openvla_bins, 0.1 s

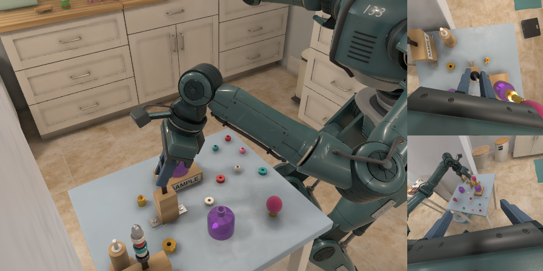R 116 -370 856, -41 89 -23, -81 -24 53, 110. L -82 78 665, -37 78 51, -17 -59 79, 21. Base. Camera 590, -3 -79 -61

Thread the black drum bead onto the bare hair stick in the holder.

128 128 128 128 128 128 255 128 128 128 128 128 128 30 128 128 128
